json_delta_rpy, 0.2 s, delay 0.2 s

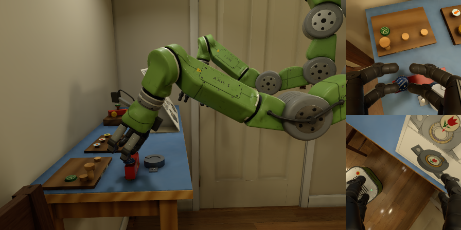R 548 -202 119, 19 23 -95, 80 -60 2, 126, tips 18 -74 147, 18 74 147, -18 74 147, -18 -74 147. L 631 296 69, 52 0 -86, 1 -100 1, 15, tips 18 16 131, 18 -15 131, -18 -15 130, -18 15 131. Base. Camera 350 776 288, 28 -93 -23, -96 -28 -3

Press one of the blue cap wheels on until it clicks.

{"left": {"position": {"x": -2.2, "y": 0.6, "z": 0.8}, "rotation": {"roll": -0.3, "pitch": 0.6, "yaw": 2.5}, "grip": 0.10}}
